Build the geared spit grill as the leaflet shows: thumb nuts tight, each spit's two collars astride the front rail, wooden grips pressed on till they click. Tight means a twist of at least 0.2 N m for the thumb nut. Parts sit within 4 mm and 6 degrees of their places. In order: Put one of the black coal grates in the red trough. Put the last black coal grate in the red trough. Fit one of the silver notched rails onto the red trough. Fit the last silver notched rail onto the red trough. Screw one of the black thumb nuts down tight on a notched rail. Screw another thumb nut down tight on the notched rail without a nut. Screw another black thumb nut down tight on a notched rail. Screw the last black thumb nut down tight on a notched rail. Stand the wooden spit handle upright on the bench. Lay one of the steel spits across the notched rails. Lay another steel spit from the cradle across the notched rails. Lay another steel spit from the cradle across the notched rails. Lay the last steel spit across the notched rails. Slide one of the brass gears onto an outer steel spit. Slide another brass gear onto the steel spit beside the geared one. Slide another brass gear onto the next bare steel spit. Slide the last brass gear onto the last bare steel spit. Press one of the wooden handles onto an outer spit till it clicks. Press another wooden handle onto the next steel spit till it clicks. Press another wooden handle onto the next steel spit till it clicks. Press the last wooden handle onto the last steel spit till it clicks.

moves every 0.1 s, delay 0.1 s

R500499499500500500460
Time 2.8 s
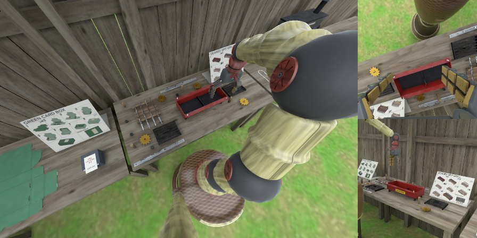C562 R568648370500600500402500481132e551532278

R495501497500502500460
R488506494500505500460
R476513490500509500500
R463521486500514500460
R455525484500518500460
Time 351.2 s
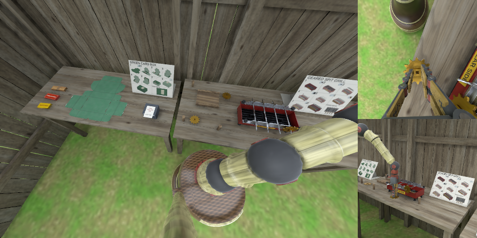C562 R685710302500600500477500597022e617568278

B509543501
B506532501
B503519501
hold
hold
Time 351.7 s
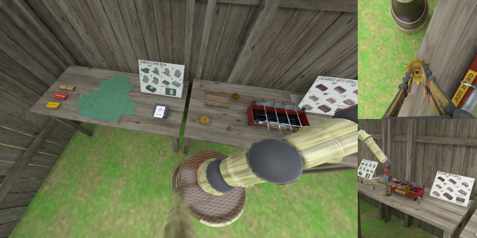C562 R687709302500600500477500597022e616568278

hold
hold
hold
hold
hold
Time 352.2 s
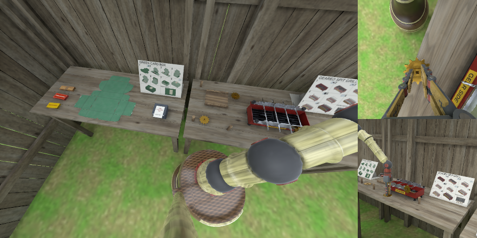C562 R685710302500600500477500597022e613568278

hold
R503497499505501499500
R505496499510503498500
R508495498515504498500
R510495498517504498500
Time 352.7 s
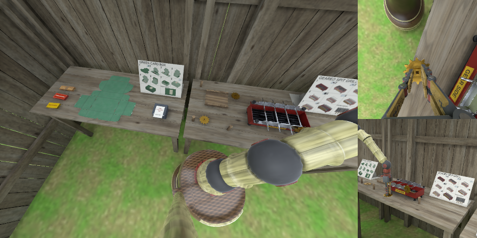C562 R686710302501600509480492598022e613567275

R512496498519505498500
R513495498520505497500
R512495498520505498500
R512494498520505498500
R511495499520505498500
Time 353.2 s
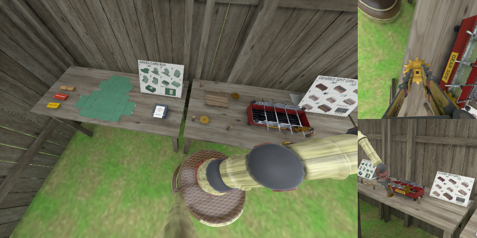C562 R693708302506591540487461591022e615569265

R512494499520504498500
R512495499520504499500
R512494499520504500500
R512495499520504500500
R512494498520504499500
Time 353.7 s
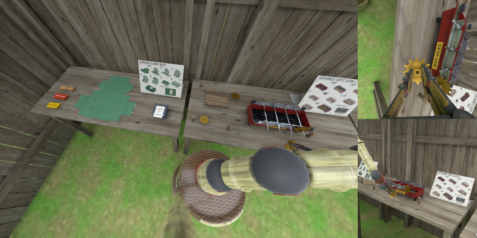C562 R699706303512572568492432573022e619578256

R511495499520503500500
R511494499520503500500
R511495499520503501500
R511495499520503501500
R511495500520502501500
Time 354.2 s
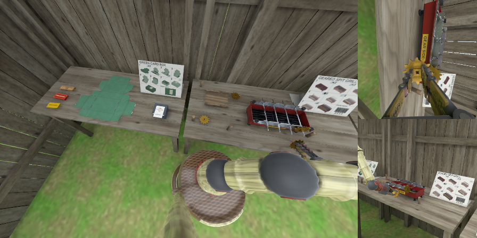C562 R706705302515545588497411546022e627592248

R511494502520502500500
R510494504521502500500
R509495506520502501500
R506496508518501501500
R504496510515500501500
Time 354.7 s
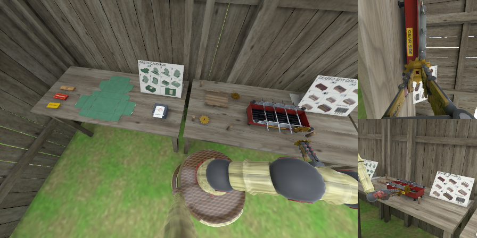C562 R712703304517512598499401513022e635610244

R501497510510500500500
R501497510505501500500
R499498507
hold
hold
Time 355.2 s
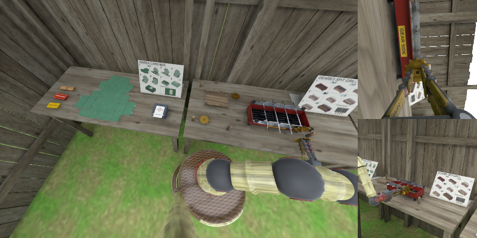C562 R713703308518500598500400500022e637618245

hold
R500498500
hold
R499498501501500500500
hold
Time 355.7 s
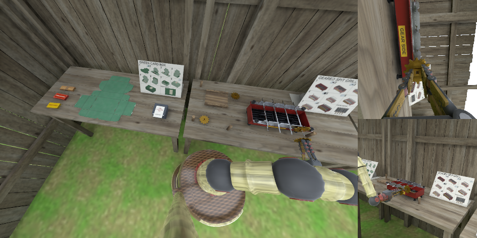C562 R713703308518500598500400500022e638618245

R499498501
hold
hold
hold
R488497503500500502500
R477496506501500505500
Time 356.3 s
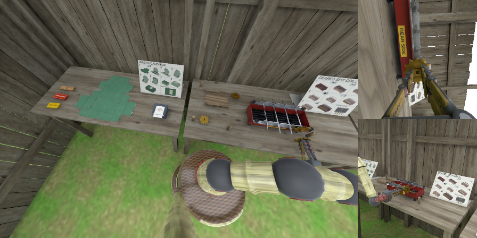C562 R713703308518500598500400500022e638618246

R469495508501500507500
R468495508501499508500
R474496507501499507500
R482497506501499505500
R492498508
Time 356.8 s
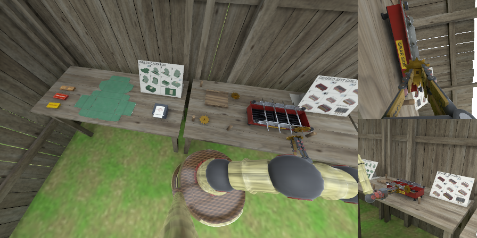C562 R700701311518501598513401499022e634611247

R498498511
R501499514
R502498515
R502498516
R502497516
